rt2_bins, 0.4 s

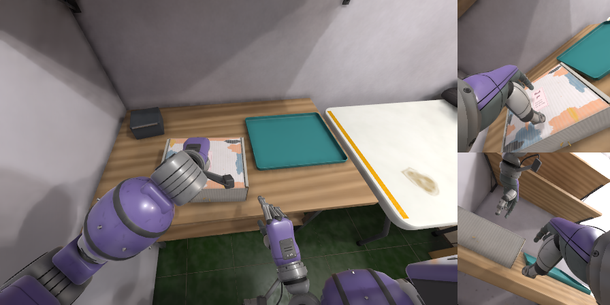R 314 -128 836, 84 11 -54, 54 -4 84, 44, tips 15 6 124, 15 87 125, 6 43 75, -10 40 66. L 453 13 912, 22 -3 -97, -97 13 -23, 43, tips 15 -7 125, 15 -87 126, 7 -43 75, -10 -40 66. Base. Head -9 52. Camera 151 -11 1334, 61 -9 -78, -15 -99 0

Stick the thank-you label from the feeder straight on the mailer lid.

0 128 128 128 128 128 128 139 128 128 128 128 128 128 128 128 128 128 128 128 79 125 152 119 66 131 131 128 128 128 128 128 128 128 128 128 128 128 128 128 128 128 128 128
